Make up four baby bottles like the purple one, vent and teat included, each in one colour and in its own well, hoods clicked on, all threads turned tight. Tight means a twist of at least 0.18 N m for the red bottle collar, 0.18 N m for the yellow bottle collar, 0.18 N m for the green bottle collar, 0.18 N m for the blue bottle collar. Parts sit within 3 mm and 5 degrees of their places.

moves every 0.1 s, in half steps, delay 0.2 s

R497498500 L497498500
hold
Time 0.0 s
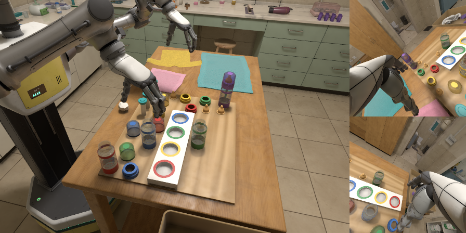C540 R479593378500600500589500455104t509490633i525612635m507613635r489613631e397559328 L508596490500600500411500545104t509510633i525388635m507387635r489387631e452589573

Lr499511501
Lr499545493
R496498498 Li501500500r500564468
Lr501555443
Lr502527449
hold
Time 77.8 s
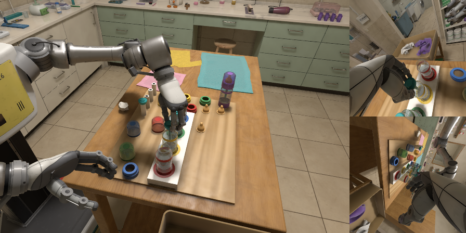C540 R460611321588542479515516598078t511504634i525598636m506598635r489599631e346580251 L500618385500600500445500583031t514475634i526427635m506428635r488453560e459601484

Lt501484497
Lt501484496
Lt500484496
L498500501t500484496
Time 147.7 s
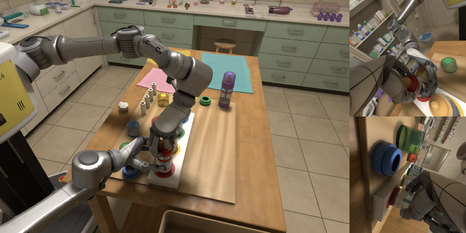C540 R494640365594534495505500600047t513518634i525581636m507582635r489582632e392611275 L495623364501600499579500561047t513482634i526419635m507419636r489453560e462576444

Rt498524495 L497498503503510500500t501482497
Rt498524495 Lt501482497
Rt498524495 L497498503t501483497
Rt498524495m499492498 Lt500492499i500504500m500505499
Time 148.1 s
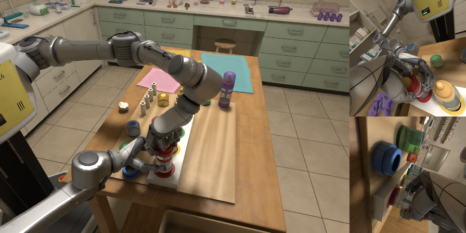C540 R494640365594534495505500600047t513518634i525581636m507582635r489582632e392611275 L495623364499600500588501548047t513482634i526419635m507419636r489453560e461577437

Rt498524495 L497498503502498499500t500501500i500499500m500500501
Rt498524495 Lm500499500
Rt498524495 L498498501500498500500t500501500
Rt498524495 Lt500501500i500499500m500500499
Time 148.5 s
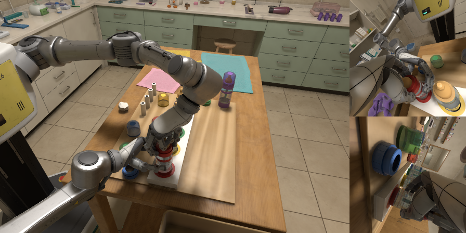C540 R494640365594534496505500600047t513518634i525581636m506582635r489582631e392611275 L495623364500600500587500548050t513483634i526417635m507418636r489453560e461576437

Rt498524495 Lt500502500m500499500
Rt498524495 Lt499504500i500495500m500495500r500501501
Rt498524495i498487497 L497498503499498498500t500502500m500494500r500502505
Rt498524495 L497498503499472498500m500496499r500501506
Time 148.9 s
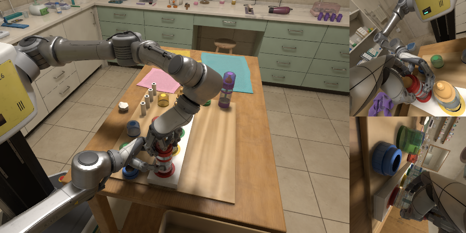C540 R493640365594534496505500600047t513518634i525581636m506582635r489581631e392611275 L495623364499600500587500549054t513485634i526415635m507416636r489453561e461577437

Rt498524495 L497500503500434500500r500501506e508488583
Rt498524495 L497498505500408500500r500501506
Rt498524495 L497496505499398498500
Rt498524495 L496496501497398500500r500501503e487454593
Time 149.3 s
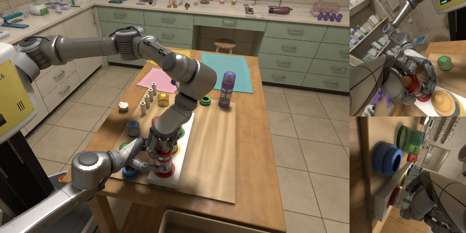C540 R494640365594534496505500600047t513518634i524580635m506582635r489581631e392611275 L495623364500600501560499580058t513486634i526412635m507412635r489455568e462573452

Rt498524495 L496496498497398500500m500501500
Rt498524495 L496496501497404500500
Rt498524495 L494496500496412498500r500500501e469414516
Rt498524495 L494498500496416498500
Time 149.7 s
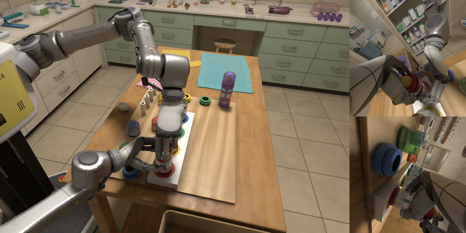C540 R493640365594534496505500600047t513518634i524581635m506582635r489581631e392611275 L495623365500600502491498600058t513486634i526412635m507412635r489456571e458561468

Rt498524495 L494496500499418498500e471428475
Rt498524495 L496498501499420498500
Rt498524495 L497498500499414498500e490472458
Rt498524495 L499498498499406498500
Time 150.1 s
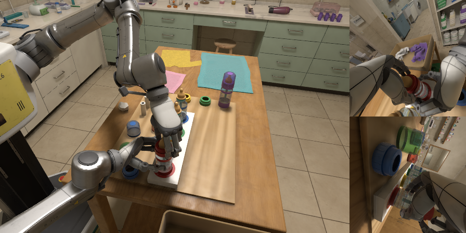C540 R493640365594534496505500600047t513518634i524581635m506582635r489581631e392611275 L495623365499600500436499577058t513486634i526412635m507413635r489456572e452545466

Rt498524495 L499498498502400499500e493480421
Rt498524495 L496498498502398499500
Rt498524495 L496498498502398499500e487484395
Rt498524495 L497498500502400499500
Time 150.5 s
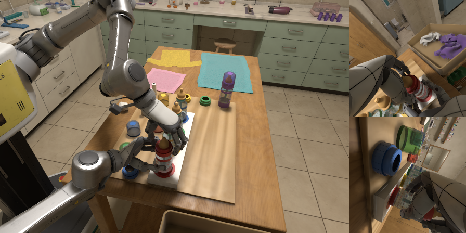C540 R494640365594534495505500600047t513518634i524581635m506582635r489581631e392611275 L495623365499600499401499515058t513486634i526412635m507413635r489456572e450541452

Rt498524495 L497498500503398500500
Rt498524495 L496500501503398500500e482516387
Rt498524495 L496498501503398500500
Rt498524495 L496496501503400500500
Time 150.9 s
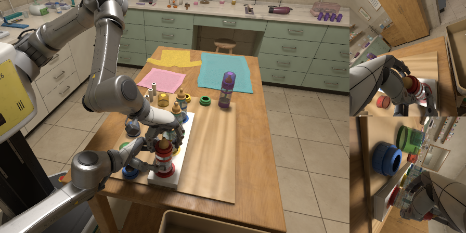C540 R494640365594534495505500600047t513518634i524581635m506582635r489581631e392611275 L495623365500600499423499436058t513486634i526412635m507413635r489456572e447540431

Rt498524495 L494498500504424502500
Rt498524495 L494502500501464502500
Rt498524495i500488498
Rt497524495
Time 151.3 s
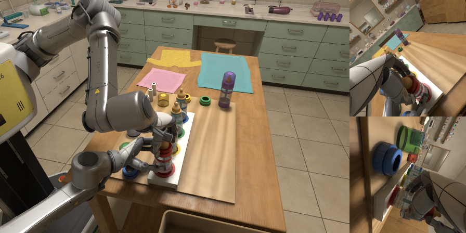C540 R494640364594534496505500600047t513518634i524581635m506582635r489581631e392611275 L495623364500600500457500410058t513486634i526412635m507413635r489456572e445546417

Rt497524495
Rt500536490i498481496m500488497r500495499 L498498501501502502500t501496500i500504500m500503500
Rt501542487i498477494m500486496r500494499 Lt501495500i500505500m500505500
Rt501543486i498476494m500485496 L500498503500502500500i500505500
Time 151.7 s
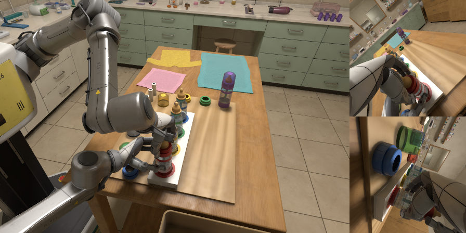C540 R493640364594534496505500600047t513518634i525580635m507581635r489581631e392611275 L495623364500600500457500410055t513485634i526414635m507414635r489456572e445546417

Rt501543486 L498498504t500501500i500505500m500505500
Rt501543485i498476493 L498498504500502500500t500501500i500505500m500499500
Rt501543485 Li500505500m500499500
Rt501543485 L498498501500526500500t501490499i499503499m500504499r500500499
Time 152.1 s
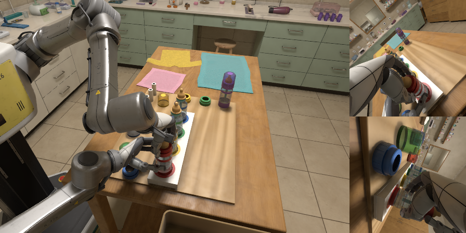C540 R493640365594534495505500600046t513518634i525580635m507581635r489581631e392611275 L495623364500600500456500410051t513485634i526419635m507418635r489456572e445546418

Rt501543485 L498498501499566498500t502473495i498510498m500513497r500500497e506474547
Rt501543485m499485495 L498498504499592498500t504459488i498518495m500519494
Rt501543485 L497498505500600500500t504458487i498521495m500519494r500500497
Rt501543485r500493499 L498498504498600501500t504457486i498523494m499521493r500500497e518488595
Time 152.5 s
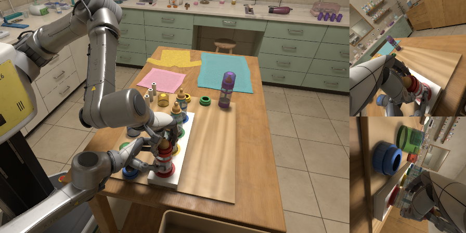C540 R493640364594534496505500600046t513519634i526580635m507581635r489581631e392611275 L495623364500600501418500442046t513481634i526419635m507419635r489456569e446541427

Rt501543485 L500498503498600501500t504458486r500500497
Rt501543486 L498498504497600500500t504458486r500500497
Rt501543486 L498498504497600500500t504458486r500499497e519520599
Rt501543485 L498498504497586500500t504458486r500499497
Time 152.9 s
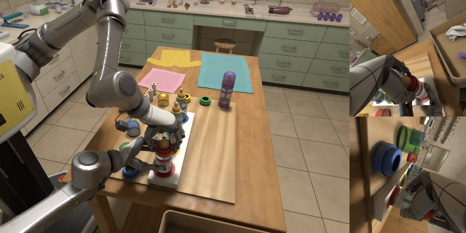C540 R493640365594534496505500600046t513519634i525580635m507581635r489581632e392611275 L495623364500600501400500503046t513481634i526420635m506419635r489456566e450540447

Rt501543485 L500498503497564500500t504458486r500499497
Rt501543486 L498498501498548501500t504458486r500499497
Rt501543486 L498498501498544501500t504458486e504510526
Rt501543486 L500498503498544501500t504458486r500499498
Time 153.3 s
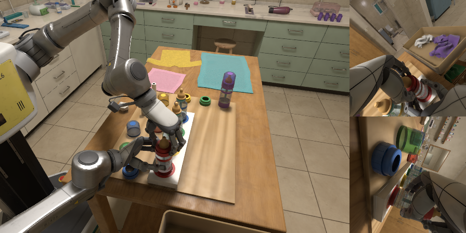C540 R494640365594534495505500600046t513518634i525580635m506581635r489581632e392611275 L495623364500600501417500556046t513481634i526420635m506419635r489455561e451543461

Rt501543485 L500498503500544500500t504458486r500499499
Rt501543486 L500498503500542500500t504458486
Rt501543486 L501498502498542501500t503458486
Rt501543486 L498498501498544501500t503458486
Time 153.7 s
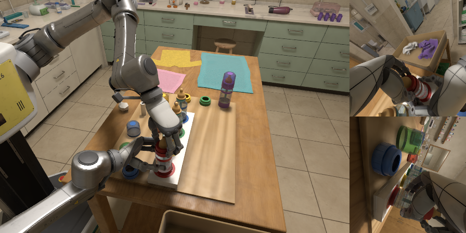C540 R494640365594534495505500600046t513518634i525580635m507581635r489581632e392611275 L495623364500600501436500577046t513481634i526420635m506419635r489454560e452544465

Rt502543486m500485496 L498498501500544500500t503458486
Rt502543486 L498498501500544500500t503458486
Rt502543485 L500498503498542501500t503458486
Rt502543485 L500498503498542501500t503458486
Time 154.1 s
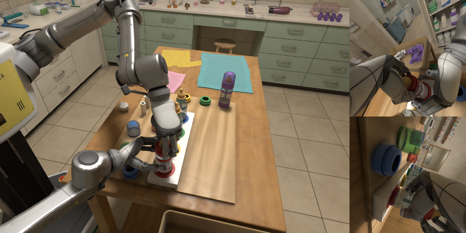C540 R494640365594534495505500600046t513518634i526580635m507581635r489581632e392611275 L495623364500600500464500593046t513481634i526420635m506419635r489454560e453548467

Rt502543485 L498498501500544500500t503458486
Rt502543485 L498498501501544502500t503458486
Rt502543485 L498498501501544502500t503458486e519546479
Rt502543485 L498498501500544500500t503458486
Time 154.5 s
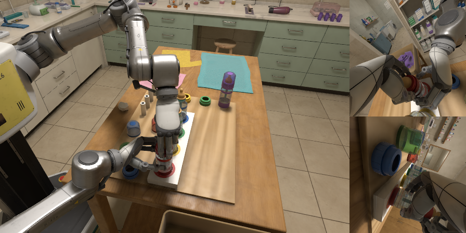C540 R494640365594534495505500600046t513519634i526580635m507581636r489581632e392611275 L495623365500600500499500600046t513481634i526419635m506419635r489454560e457558468

Rt502543485 L497498500500544500500t503458486
Rt502543485 L498498501501544502500t503458486
Rt502543485 L498498501501544502500t502458486
Rt502543485 L497498500501536502500t502458486
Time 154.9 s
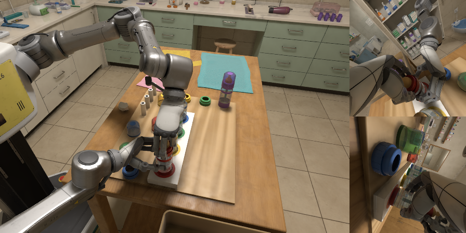C540 R494640365594534495505500600046t513519634i526580635m507581636r489581632e392611275 L495623365500600499527500596046t513481634i526419635m506419635r489454560e460566463

Rt502543485i497475493 L497498500500526500500t502458486
Rt502543485 L497498500502518499500t502458486e504510470
Rt502543485 L498498501502516499500t502458486
Rt502543485r501492498 L498498501501516502500t502458486
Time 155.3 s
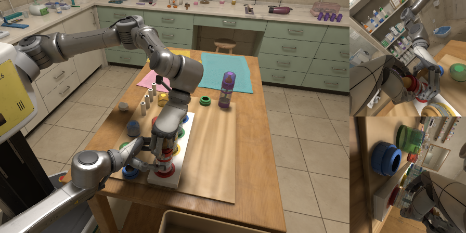C540 R494640365594534495506500600046t513519634i524580635m507581636r489581632e392611275 L495623364500600500547500588046t513481634i525419635m506419635r489454560e461570458

Rt502543486 L498498501501516502500t502458486
R498498501500500500500t502543486 L498498501500498500500t502458486
Rt502543486 Lt502458486
Rt502543485 L497498503t501458486
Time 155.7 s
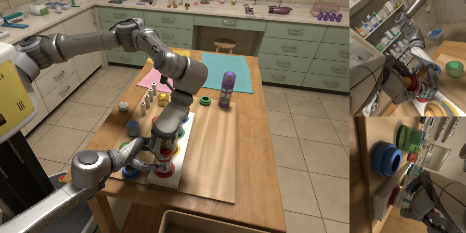C540 R494640365594535494507500600046t513519634i524580635m507581636r490581632e392611275 L495623364500600500550500587046t513481634i526419635m506419635r489454560e462571456

Rt502543485r500493499 Lt501458486i498522495
Rt502543485 Lt501458486
Rt502543485 L497498500500502500500t501458486
Rt502543485 L497498500500508500500t501458486
Rt502543485 L498498501500516500500t501458486
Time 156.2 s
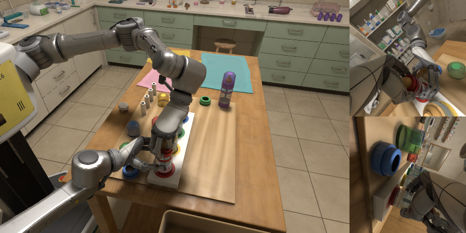C540 R494640365594535494506500600046t513519634i524580635m507581636r489581632e392611275 L495623364500600500550500587046t513481634i526420635m506419635r489454560e462571457

Rt502543485r500492498 L497498503500522500500t501458486
Rt502543486 L496498501500522500500t501458486m501520493
Rt502542486m499484495 L496498501500516497500t501458486i498523494
Rt501542486 Lt500459486
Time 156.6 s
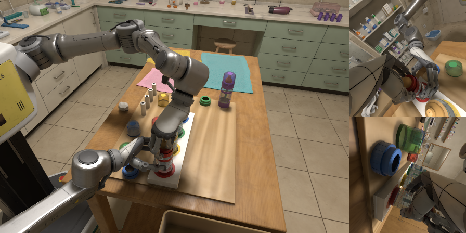C540 R494640365594535494507500600046t513519634i524581636m507582636r489581632e392611275 L495623365499600500559501581046t513481634i525419635m505419635r489454560e462573453

Rt501542486 L497498503500506500500t500459486
Rt501542486 Lt500459486
Rt501542486 Lt500459486
Rt501536490i499478495m500486496r501493498 Lt499464490i498520496m500517495
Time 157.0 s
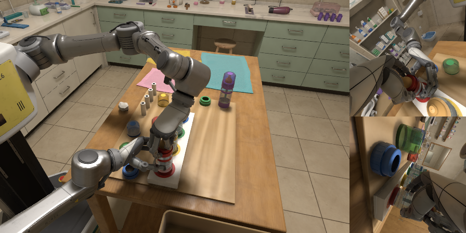C540 R494640365594534493508500600046t514519634i524581636m506582636r489582632e393611275 L495623364500600499562501579045t513481634i525419635m506419635r489454560e462573453

Rt500516497i500491498m500494498r500497499 Lt499485497i499509498m500507498
R497498500503496500500t500499500i499500500m500501500r500501500 L497498500500506500500t500501500i500499500m500500501
Ri500501500 L497498500m500499500
R497498500499496498500 L497498500502502499500
Rt500500499i500501500m500501500r500501500 L497498503t500500499i500499500m500499499
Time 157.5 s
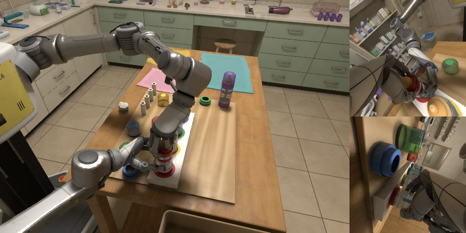C540 R494640365594535494507499600050t513517634i524583636m506583636r489583632e392611275 L495623364500600499563501577049t513483634i525417635m506418635r489454560e462573452

Rt500499500i500502500m500502500r500502500 L497496503t500501500i500498500m500498500
R479490503t499494500i500506500m500506500r500506500 L497482503t499506500i500494500m501494500r500501502
R454482505t499492500i500508499m500508499r500508500 L497460503t499508500i500491500m501490500r500501506e495480488
R436474521501502502500t499492500i500510499m500509499r500510499 L499432514500494500500t499509500i500490500m501489500r500502508e491464502
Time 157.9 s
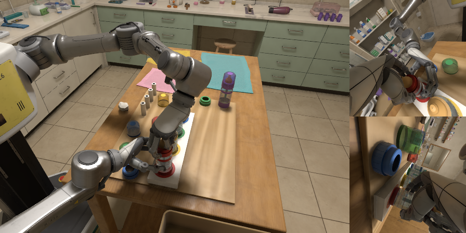C540 R492639365594534495506500600054t513515633i524585636m506586636r489585632e391610274 L495622365500600500563500578054t513485634i525415636m506415635r489454560e462573452

R429470540501506502500t499492500i500510499m500509499r500510499 L502412527500486500500t499508500i500491500m500490500r500502507e489460520
R447474570500512503500t499494500i500507500m500507500r500508500 L508426549500478500500t499505500i500495500m500495500r500501505e490464543
R470486594500516506500r500504500 L512456566498470501500i500499500r500501503e489474567
R503498598500518506500 L517482578498464501500r500500502
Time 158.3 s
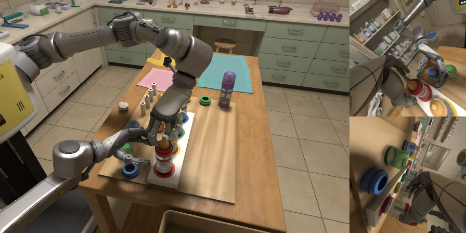C540 R479634372593535491510499599075t511505633i525597635m506597635r489598631e393606275 L496607370500600500556500583075t511494634i525403636m507403635r489456569e460564458

R527510587500516506500 L518494582500462500500
R542514551500510503500 L514498580500462500500
R543516513501504502500 L512496579500462500500t500499500e475488582
R529510494 L513496576500462500500e472484574
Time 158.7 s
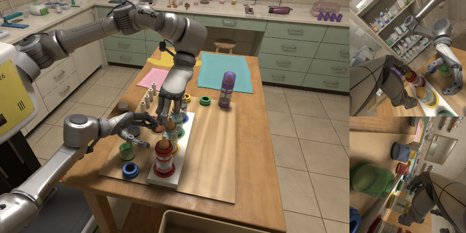C540 R484636389590539480521500598078t511504633i524599635m506599635r489599631e407608292 L500605387500600500531500595076t511495634i525404636m507403635r489456571e456561477

L513496576500462500500
R499500498 L515498579500462500500
L515498582500462500500
L515498579500462500500
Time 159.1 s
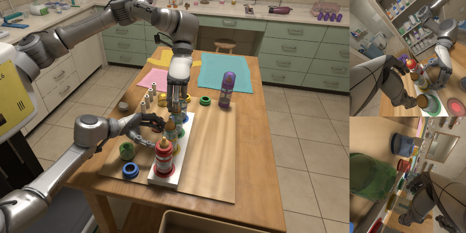C540 R488637389590539480521500598078t511504633i524599635m506599635r489599631e408609293 L503605404500600499502501600075t511495634i525404636m507403635r489456571e449558494

L514498578502462499500e465494554
L514498578502462499500e464488547
L514496578502462499500
L515496579500462500500
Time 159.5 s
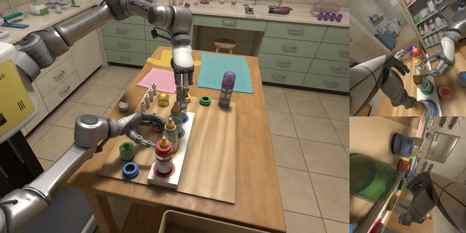C540 R488637389590539480521500598078t511504633i524599635m506599635r489599631e408609293 L507605421500600499474501597075t511494634i525404636m507403635r489456571e440556508

L515500579500462500500
L516514576502464499500
L513532573502464499500
L512556572501464502500
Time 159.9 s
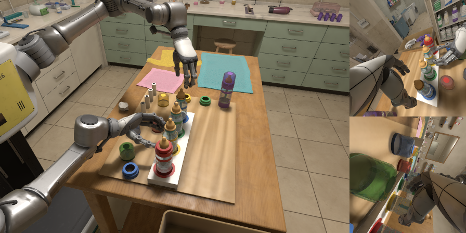C540 R488637389590539480521500598078t511504633i524599635m506599635r489599631e408609293 L511606438501600499448501585075t511494634i525404636m507403635r489456571e432557518

L513572570500466500500
L515582569502466499500e483518523
L512582569502466499500e487518519
L513580568502466499500e489520518
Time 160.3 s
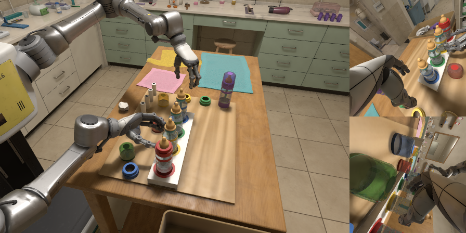C540 R488637389590539480521500598078t511504633i524599635m506599635r489599631e408609293 L515621454500600500428500569075t511494634i525404636m507403635r489456571e426561525

L512582569502468499500
L510570557500472500500
L507552542499478498500
L502528524500488497500
